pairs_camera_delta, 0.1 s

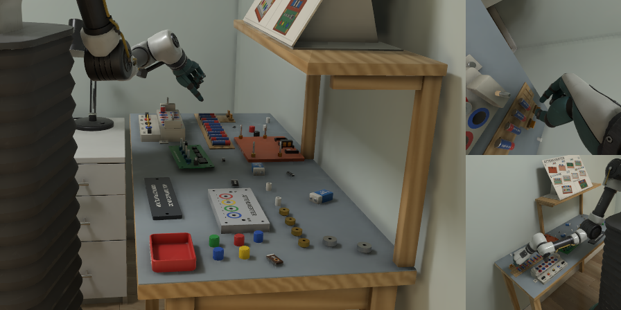R -103 -179 1856, 58 76 28, -11 -27 96, 5, tips 15 32 124, 15 62 125, 6 43 74, -10 40 66, -21 39 60. Base. Camera 474, 4 -95 -31

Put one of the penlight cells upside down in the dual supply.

position x=+0 y=+25 z=+12 rotation rx=+1.3 ry=-2.2 rz=-6.2 grip=+1 thumb thumb_x=+0 thumb_y=+0 thumb_z=+0 index index_x=+0 index_y=+0 index_z=+0 middle middle_x=+0 middle_y=+0 middle_z=+0 ring ring_x=+0 ring_y=+0 ring_z=+0 little little_x=+1 little_y=+0 little_z=+0 | base forward=+0 left=+0 turn_left=+0.0
